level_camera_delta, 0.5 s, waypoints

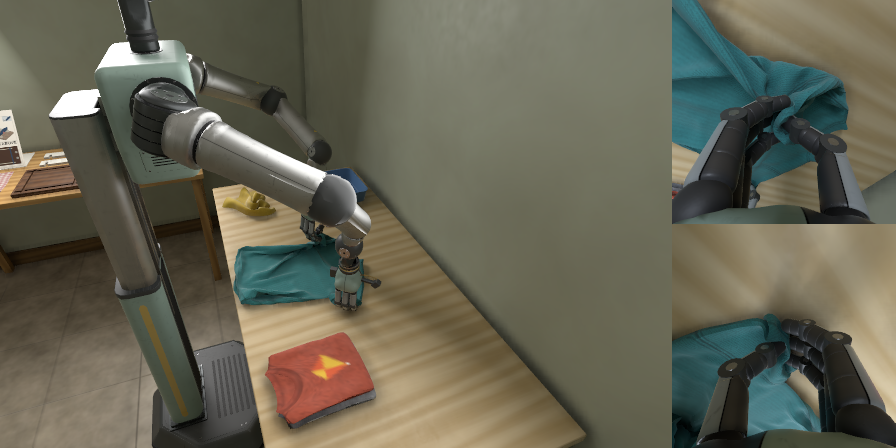R 44 880 845, 2 100 5, -33 6 -94, 1, tips 0 -6 142, 23 6 145, 0 12 145, -23 6 144. L -69 809 1099, 0 100 1, 74 -1 67, 1, tips 0 4 143, 23 -2 144, 0 -15 148, -23 -3 144. Base. Camera 897, 0 57 82, 100 0 0

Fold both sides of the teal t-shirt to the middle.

R500504500500500500499t500507497i500498499m500493498r500499500 L521537465500470499499t500493497i500501500m500513495r500501500 B500500500
